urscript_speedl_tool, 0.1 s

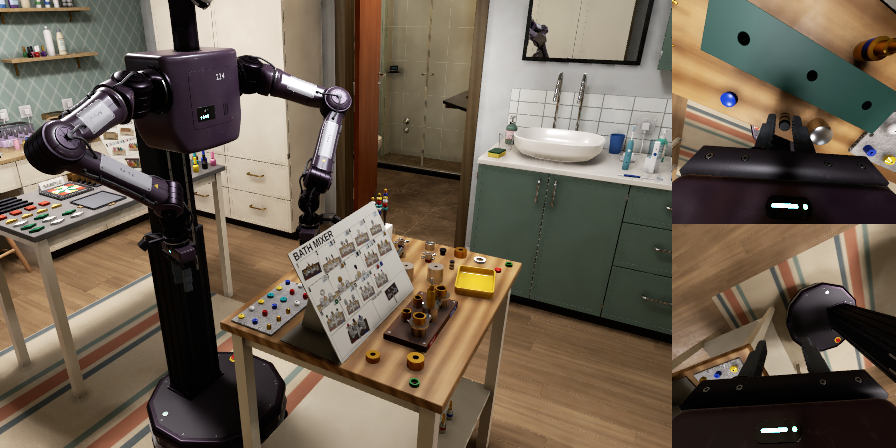R -430 712 1243, 0 100 0, -66 0 75, 50. L -91 788 1534, 0 100 0, -16 0 -99, 23. Base. Camera 814, 0 40 92, 100 1 0

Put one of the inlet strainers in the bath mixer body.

speedl(in_tool([0.000, 0.000, 0.000, 0.00, 0.00, 0.00]), a=5) # right
rq_move(139) # right
speedl(in_tool([0.000, 0.000, 0.000, 0.00, 0.00, 0.00]), a=5) # left
rq_move(229) # left
set_base([0.000, 0.000, 0.00])
